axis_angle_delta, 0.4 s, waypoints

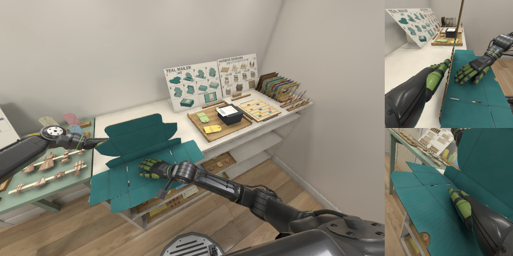R 407 94 806, 6 30 -95, 71 65 25, 30, tips 56 104 75, 27 143 97, 4 154 101, -18 146 96, -40 123 86. L 483 235 918, -42 -36 -83, -63 77 -1, 29, tips 59 -103 74, 26 -141 100, 4 -153 102, -17 -145 97, -40 -123 86. Base. Camera 101 -16 1404, 71 -16 -69, -22 -98 0

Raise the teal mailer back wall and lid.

right position: -0.6 -0.5 -1.8; rotation: -0.48 0.88 -0.04 5.2; gripper: 1.5; thumb: 0.0 0.0 0.0; index: 0.0 0.0 0.0; middle: -0.1 -0.9 0.9; ring: -0.3 -1.4 1.3; little: 0.1 -0.5 0.5
left position: -5.4 -1.7 -0.1; rotation: 0.46 0.84 0.27 11.8; gripper: 3.0; thumb: 0.1 0.0 0.0; index: 0.0 -0.3 -0.4; middle: 0.0 0.0 0.0
base: 0.0 0.0 0.0
